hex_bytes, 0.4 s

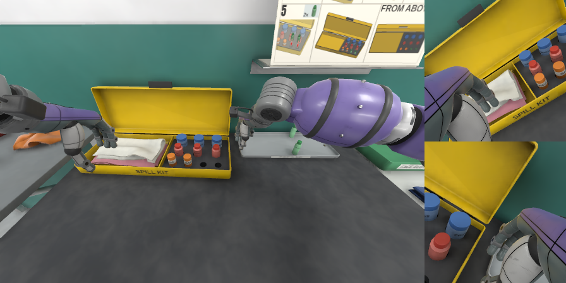R 100 306 390, -10 100 1, 2 0 100, 30, tips 15 25 124, 24 69 126, 6 70 125, -10 40 66. L -253 220 237, 0 100 0, -1 0 -100, 60, tips 15 -9 124, 21 -84 125, 4 -84 125, -13 -85 121. Base. Head 0 38. Camera 412, 0 62 79, 100 0 0

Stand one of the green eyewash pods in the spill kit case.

3FC8D97B27D9774926AF78008008008008008008008008008008008008008008008008008005FE800800800800800800800800800800800800800800800800800
